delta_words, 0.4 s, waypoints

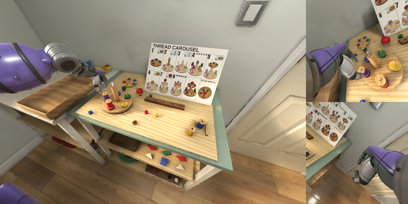R 466 204 199, 0 100 0, 17 0 99, 12, tips 17 28 106, 18 66 108, 6 43 74, -10 40 66. L -263 317 442, 2 100 1, -10 1 -99, 26, tips 14 -18 124, 15 -75 125, 7 -43 74, -10 -40 66. Base. Head 20 43. Camera 436, 0 68 73, 100 0 0

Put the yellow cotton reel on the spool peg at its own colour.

R right 0 open 1t500500500i499500500m500500500r500500500 L right 80 up 65 near 3 cw 2 open 1t500500500i500500500m500500500r500500500 B500500500
